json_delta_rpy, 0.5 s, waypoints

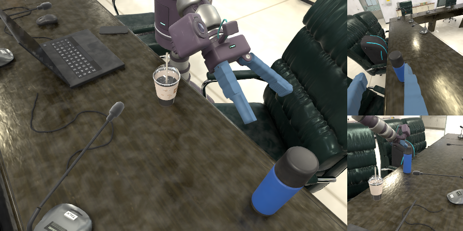R 416 776 1048, 9 87 -49, 99 -10 0, 116. Camera 768 943 1449, -40 -51 -76, -81 59 3

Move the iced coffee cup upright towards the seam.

{"arm": {"position": {"x": 5.8, "y": -191.5, "z": 2.1}, "rotation": {"roll": -1.6, "pitch": 0.3, "yaw": 5.6}}}
